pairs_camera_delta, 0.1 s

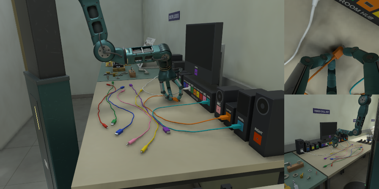R 150 15 1060, 23 96 19, -1 19 -98, 21, tips 0 -10 152, 33 19 153, -7 4 152. Base. Camera 1210, -3 -95 -30

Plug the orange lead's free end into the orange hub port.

position x=+0 y=+0 z=+0 rotation rx=-4.4 ry=+2.5 rz=-7.4 thumb thumb_x=+0 thumb_y=+0 thumb_z=+0 index index_x=+1 index_y=+1 index_z=+0 middle middle_x=+0 middle_y=+0 middle_z=+1 | base forward=+0 left=+0 turn_left=+0.0
